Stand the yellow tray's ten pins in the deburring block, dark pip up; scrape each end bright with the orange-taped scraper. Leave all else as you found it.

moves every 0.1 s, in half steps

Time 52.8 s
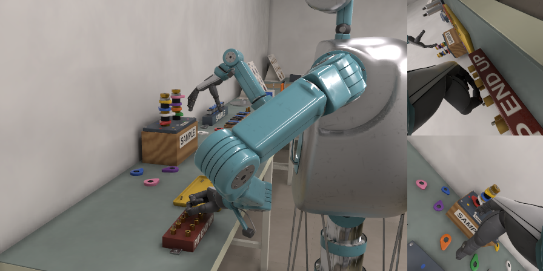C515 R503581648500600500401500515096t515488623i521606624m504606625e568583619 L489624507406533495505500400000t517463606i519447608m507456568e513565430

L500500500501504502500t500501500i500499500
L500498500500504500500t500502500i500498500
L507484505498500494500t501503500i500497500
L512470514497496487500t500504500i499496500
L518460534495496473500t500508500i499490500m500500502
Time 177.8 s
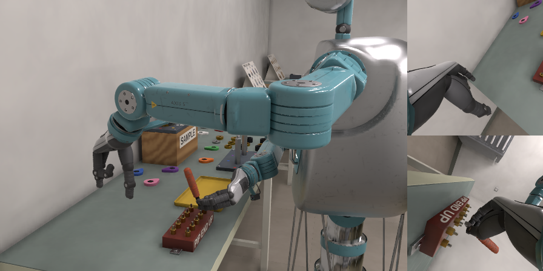C515 R501617503405529494505495400004t517536625i522554625m505555625e569594598 L457585449500600500580500440052t515499625i515408625m506456574e538536399

R456490516
R452496517
R462498511
R480504507m500493496
R494510502
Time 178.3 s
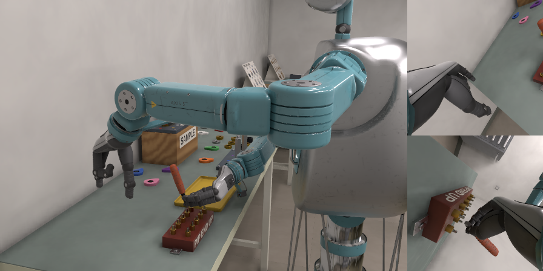C515 R492616506405529494505495400003t518536625i522554625m505554624e565591598 L457585449500600500580500440052t515499625i515408625m506456574e538536399

R500516500
R500518500
R501514502
R501512504
R501510507
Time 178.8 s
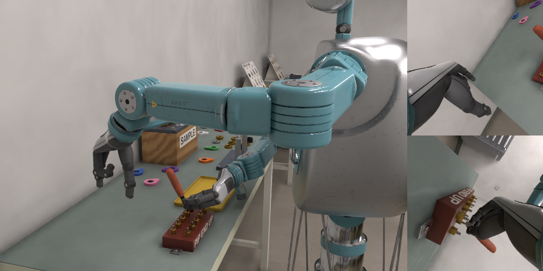C515 R492618506404529493505495400004t516536625i522554625m505555625e566592598 L457585449500600500580500440052t515499625i515408625m506456574e538536399

R501510510
R502510506
R503510500
R503510495
R504508492
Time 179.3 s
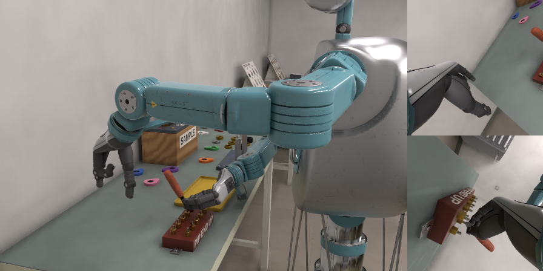C515 R492618506404529494505495400004t516536625i521554625m505556625e567593598 L457585449500600500580500440052t515499625i515408625m506456574e538536399

R505496493
R503482497
R500482500
R500492500
hold
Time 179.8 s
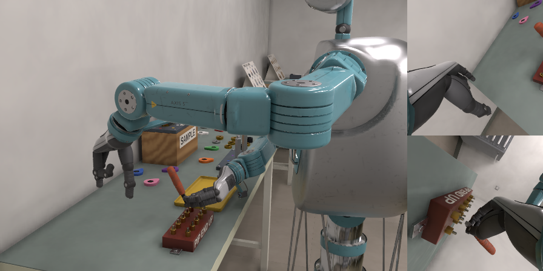C515 R492616506405529494505495400004t518536625i522554625m505555624e565592598 L457585449500600500580500440052t515499625i515408625m506456574e538536399

Rt505534484
hold
hold
hold
hold
